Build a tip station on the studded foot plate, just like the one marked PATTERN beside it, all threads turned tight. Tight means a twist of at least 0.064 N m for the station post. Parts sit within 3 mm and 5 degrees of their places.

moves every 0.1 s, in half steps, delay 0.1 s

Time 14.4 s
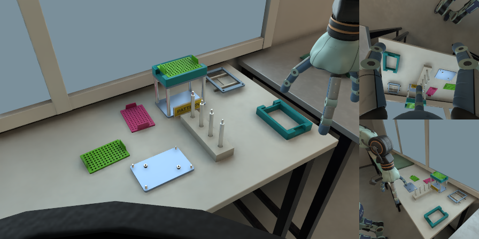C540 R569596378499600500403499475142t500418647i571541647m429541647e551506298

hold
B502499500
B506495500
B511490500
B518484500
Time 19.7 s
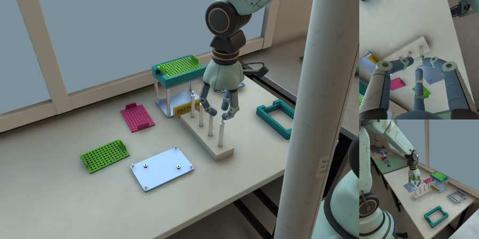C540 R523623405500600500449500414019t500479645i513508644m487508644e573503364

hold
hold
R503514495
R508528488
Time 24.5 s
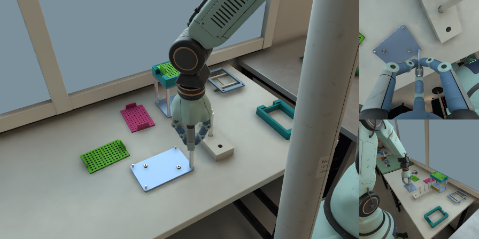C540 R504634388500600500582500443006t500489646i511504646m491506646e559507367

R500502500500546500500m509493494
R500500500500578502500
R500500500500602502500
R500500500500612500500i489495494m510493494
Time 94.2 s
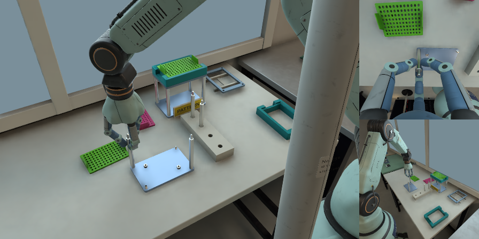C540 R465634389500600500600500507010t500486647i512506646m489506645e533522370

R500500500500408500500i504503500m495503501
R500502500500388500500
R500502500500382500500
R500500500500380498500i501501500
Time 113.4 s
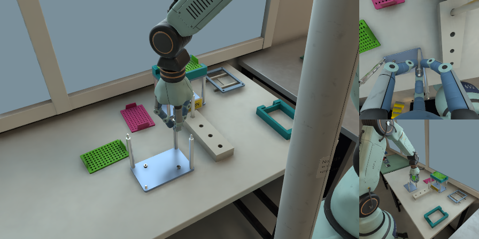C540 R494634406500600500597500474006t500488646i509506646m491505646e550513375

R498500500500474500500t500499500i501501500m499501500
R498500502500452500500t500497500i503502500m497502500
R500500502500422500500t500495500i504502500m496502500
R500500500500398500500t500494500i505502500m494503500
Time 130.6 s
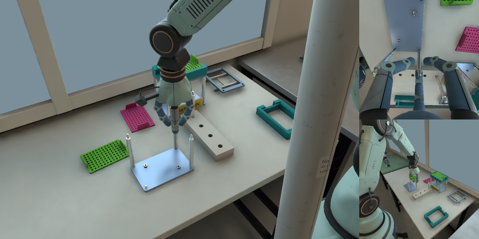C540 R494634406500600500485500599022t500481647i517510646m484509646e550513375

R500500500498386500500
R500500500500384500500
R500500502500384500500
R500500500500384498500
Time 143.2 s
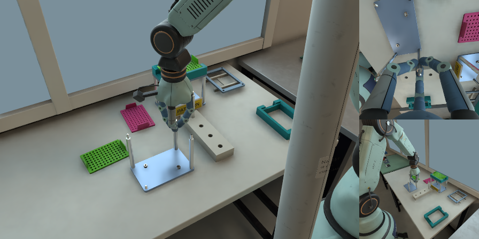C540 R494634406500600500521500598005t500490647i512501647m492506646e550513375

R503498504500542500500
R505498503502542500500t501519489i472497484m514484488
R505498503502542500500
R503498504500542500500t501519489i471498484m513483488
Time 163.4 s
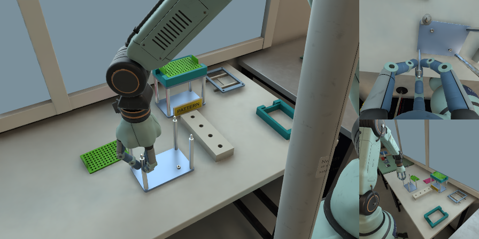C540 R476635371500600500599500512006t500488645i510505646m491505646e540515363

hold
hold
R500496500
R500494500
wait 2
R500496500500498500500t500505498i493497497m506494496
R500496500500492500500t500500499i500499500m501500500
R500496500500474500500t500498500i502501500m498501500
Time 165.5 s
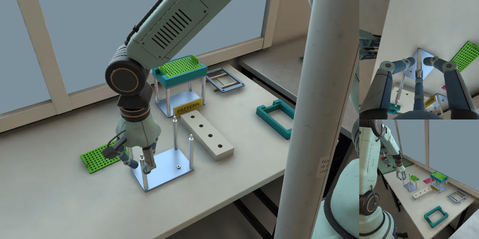C540 R476634371500600500442500581022t500481647i516510646m484509647e540515363

R500500500500384500500
R500500500500384500500
R500500500502384500500
R500500500502386500500
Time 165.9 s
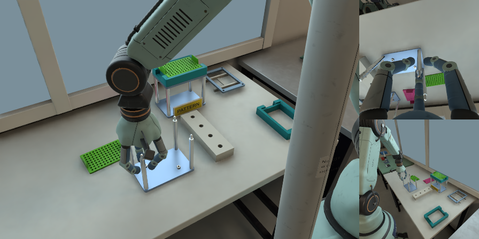C540 R476634371500600500400500507022t500481647i516510646m483509647e541514363

R500500500500388498500
R500500500500384498500
R500500500500386500500
R500500500500386500500
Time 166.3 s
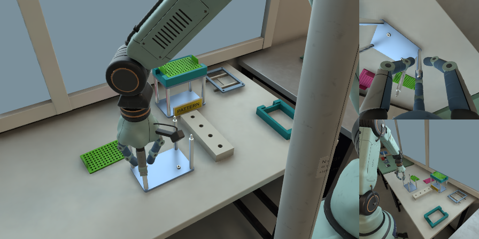C540 R476634371500600500429500429022t500481647i516510646m483509647e540514363

R500500500502386500500
R500500500502384500500
R500500500500384498500
R500500500500386498500
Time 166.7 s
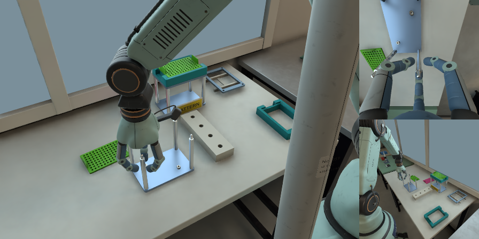C540 R476634371500600500508500400022t500481647i516510646m483509647e541514363

R500500500500386500500
R500500500500386500500
R500500500500394500500
R500500500500434500500
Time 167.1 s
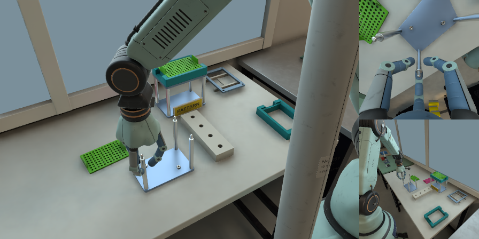C540 R476634371500600500581500441022t500481647i516510646m483509647e540514363

R500498500500474500500
hold
R500500500
hold
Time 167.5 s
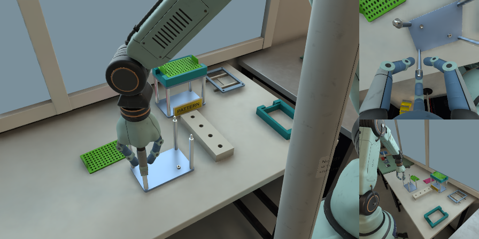C540 R476634371500600500595500468022t500481647i516510646m483509647e541514363

hold
R500502500
hold
R500502500
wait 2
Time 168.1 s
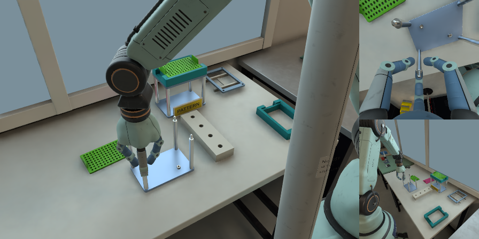C540 R476635371500600500595500467022t500481647i516510646m483509647e540515363

hold
Rt500505500i497498500m504498500
hold
R500500500500502500500t500505500i497498500m504498500
R500500500500504500500t500505500i496498500m505498500
R500500500500504500500t500504500i496498500m504498500
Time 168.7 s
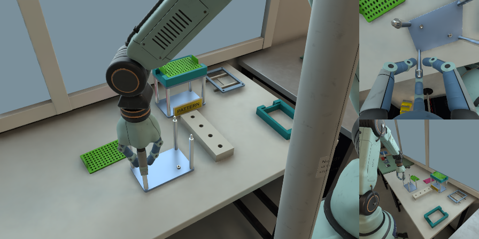C540 R476635371500600500594500467015t500486647i514508646m487508647e540515363

R500500500500514500500t500501500i496498500m504498500
R500500500500554500500t500503499i498499499m503498499
R500500500500594500500t500507496i493496496m508495495
R500500500500612500500t500512493i488493492m512492491
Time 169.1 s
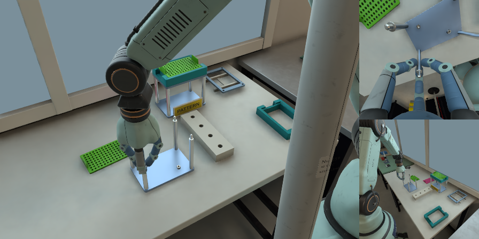C540 R476635371500600500586500449009t500487647i511507647m490507647e540515363

R500500500500616500500t500512493i487493491m513491490
R502498500500620500500i488493492m512491491
R502498500500620502500m512491492
R500498500500620502500
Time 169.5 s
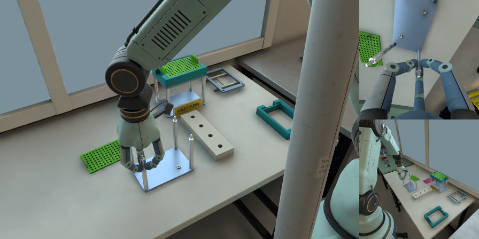C540 R476635371500600500517500402006t500489646i510506645m491506646e540515363

R500498500500618500500
R500498500500618500500
R502498500500618500500
R502498500500618502500
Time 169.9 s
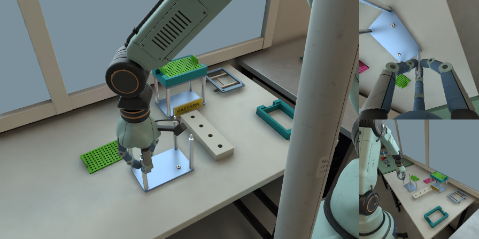C540 R476635371500600500434500425006t500489646i510506645m491506646e540515363

R500498500500618502500
R500498500498618500500
R500498500498618500500
R500498500500616502500
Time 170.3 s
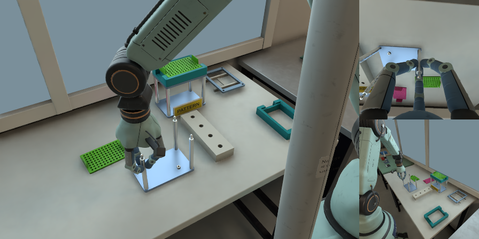C540 R476635371500600500400500505006t500489646i510506645m491506646e540515363

R502498500500618502500
R500496500500620500500
R500496500500620500500
R500498500500620502500
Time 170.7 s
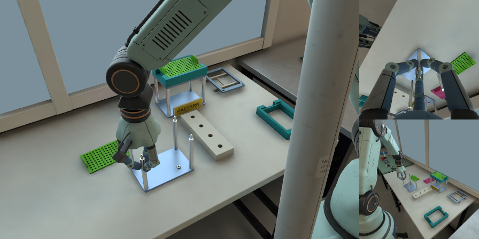C540 R476635371500600500440500580006t500489646i510506645m491506646e540515363

R500498500500616502500
R500496500500618502500
R500496500500618500500
R500498500500618500500
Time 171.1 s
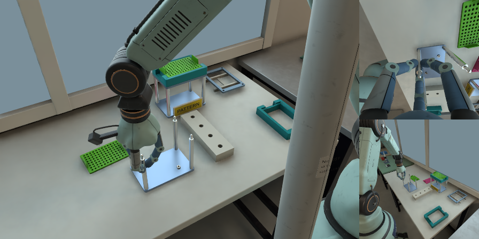C540 R476635371500600500525500597006t500489646i510506645m491506646e540515363

R500498500500618502500
R500496500500618502500
R500496500500610500500t500511495i488493493m512490492
R500496500500568500500
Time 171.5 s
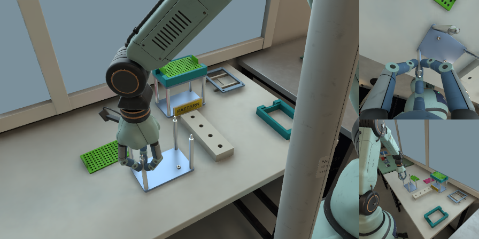C540 R476635371500600500591500541006t500489646i510506645m491506646e540515363

hold
R502498500500504500500
hold
hold
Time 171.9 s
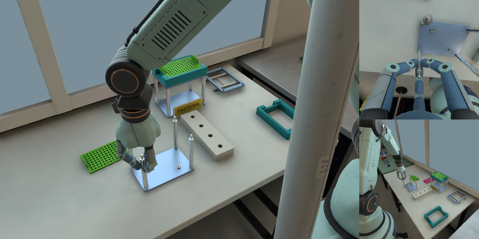C540 R476635371500600500599500512006t500489646i510506645m491506646e540515363

hold
hold
R500496500
R502494500
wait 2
R500496500500498500500t500509495i491495495m508492494
R500496500500492500500t500503498i497498498m503497498
R502496500500474500500t500499500i501500500m499501500
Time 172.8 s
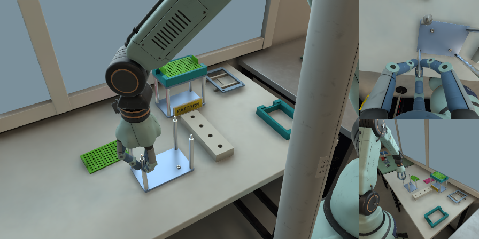C540 R476635371500600500599500513006t500489646i510506646m491505646e540515363

R502496500500452500500t500497500i503501500m497502500
R500496500500424500500t500495500i504502500m496503500
R500498500500400500500t500493499i507504500m494504500
R500500500500390500500t500495500i505503501
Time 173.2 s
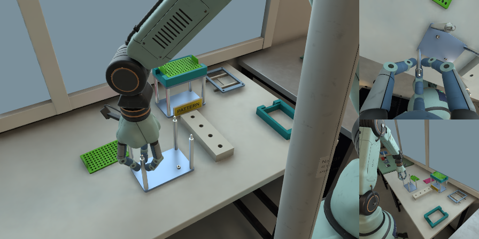C540 R476634371500600500583500555014t500484647i513507646m487507646e541514363

R500502500500386500500i502502501
R500500500500386500500
R500500500500384498500
R500500500502386498500
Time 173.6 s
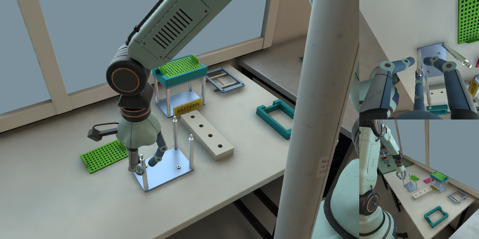C540 R476634371500600500512500599023t500480647i517510647m483510646e541514363

R500500500500386500500
R500500500500386500500
R500500502500384500500
R500500500500386498500
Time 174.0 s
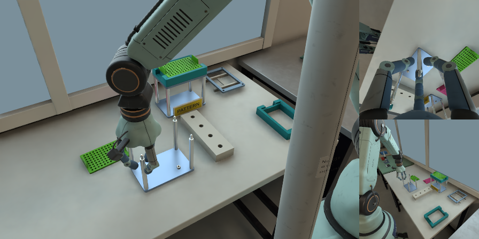C540 R476634371500600500433500574023t500480647i516510647m483510646e541514363

R500500500500386498500
R500500500500386500500
R500500500500386500500
R500500500500386500500
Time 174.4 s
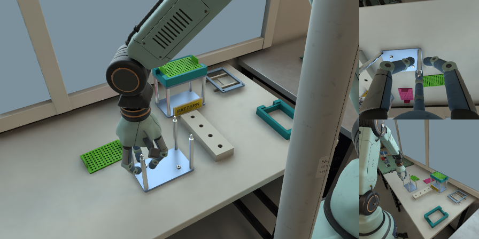C540 R476634371500600500400500497023t500480647i516510647m483510646e541514363

R500500500500386500500
R500500500502386500500
R500500500502388500500
R500500500500386498500
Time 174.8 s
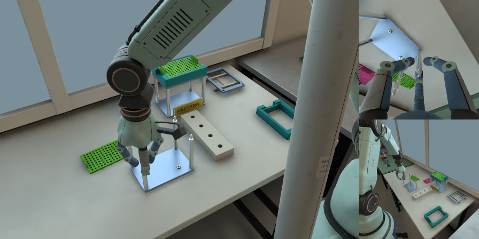C540 R476634371500600500437500422023t500480647i516510647m483510646e541514363

R500500500500386498500
R500500500500386500500
R500500500500384500500
R500500500502384500500
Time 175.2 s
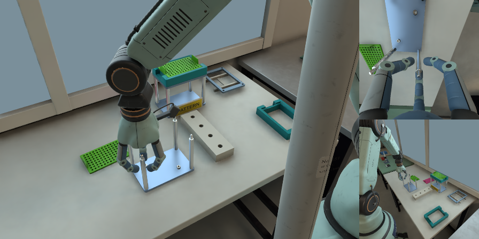C540 R476634371500600500518500402023t500480647i516510647m483510646e541514363

R500500500502386500500
R500500500500384500500
R500500500500392498500
R500500500500434500500
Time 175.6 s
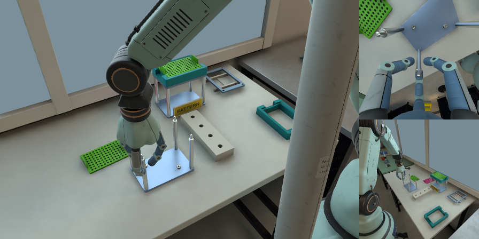C540 R476634371500600500586500449023t500480647i516510647m483510646e541514363

R500500500500476500500
hold
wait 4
R500502500
hold
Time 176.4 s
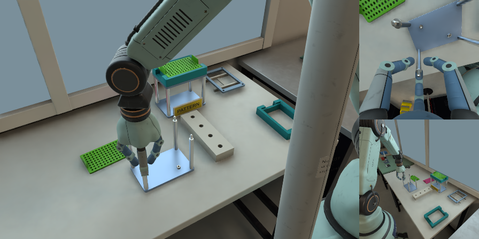C540 R476634371500600500594500467023t500480647i516510647m483510646e540514363

hold
hold
R498500498t500505500i496497500m508495500
R498500498500502500500
Rt500505500i496497500m504498500
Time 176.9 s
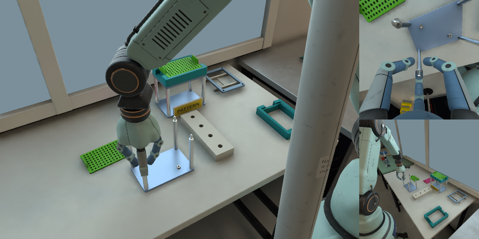C540 R476634371500600500594500467018t500482647i515509647m486508647e540515363

R500500500500502500500t500505500i495497500m503498500
R500500500500504500500t500501499i499499499
R500500500500514500500t500504498i494497497m506496497
R500500500500554500500t500507496i490495494m510494494
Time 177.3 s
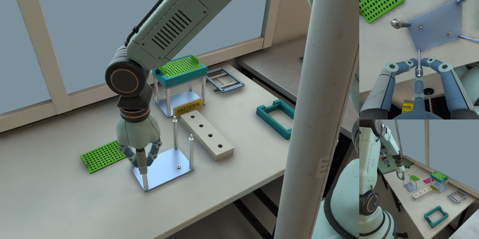C540 R476634371500600500593500464010t500487646i512506647m490506647e540515363

R500500500500596500500t500504498i493497496m507496496
R500500500500614502500t500505498i493496496m508496496
R500498500500618502500t500506497i491496495m509495495
R500498500500618500500t500507497i490495495m510494494
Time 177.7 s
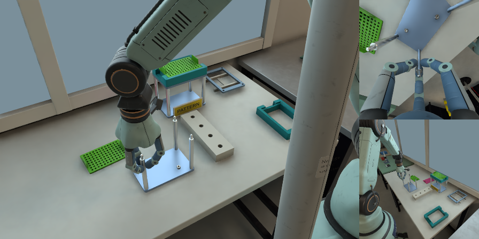C540 R476635371500600500548500412007t500488646i511505646m491505646e540515363

R500500500500618500500t500508496i488494494m512493493
R500498500500616500500t500509495i487494492m513492492
R502498500500616502500t500510495i486493492
R502498500500620502500m514492492
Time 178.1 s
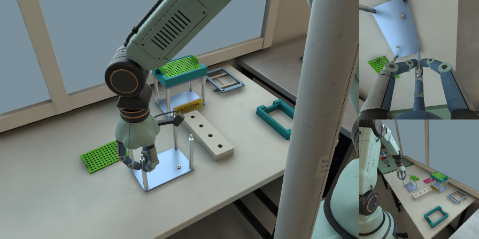C540 R476635371500600500462500407006t500488646i510505646m491505646e540515363

R500498500498618500500i487493492
R500498500498620500500
R502498500500620500500
R502498498500618500500
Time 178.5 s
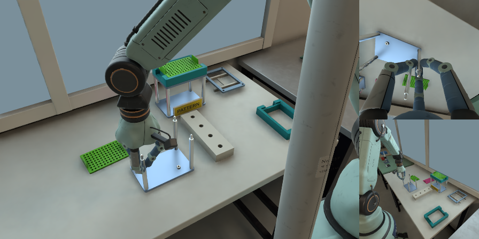C540 R476635371500600500404500472006t500488646i510505646m491505646e540515363

R502498498500616502500
R500498498500616502500
R500498498500618500500
R500498498498620500500
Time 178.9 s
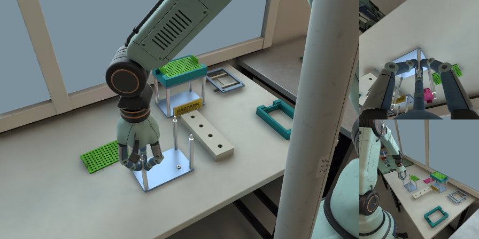C540 R476635371500600500417500556006t500489645i510505646m491505646e540515363

R500498498500620502500
R500498498500618502500
R500498498500618502500
R500498498500616500500
